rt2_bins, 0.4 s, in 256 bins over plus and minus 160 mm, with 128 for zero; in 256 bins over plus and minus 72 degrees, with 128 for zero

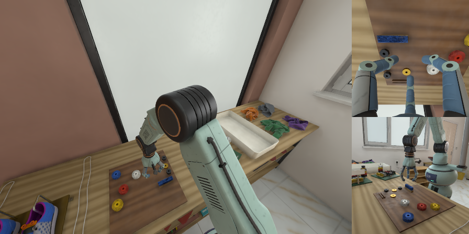R 447 127 129, -1 0 -100, 50 87 -1, 57, tips 0 -37 146, 31 18 146, -31 18 146. Base. Camera 48 171 780, 73 -36 -58, -44 -90 0

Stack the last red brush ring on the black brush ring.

0 139 201 115 128 128 128 153 128 128 128 128 128 128 128 128 128 128 128 128
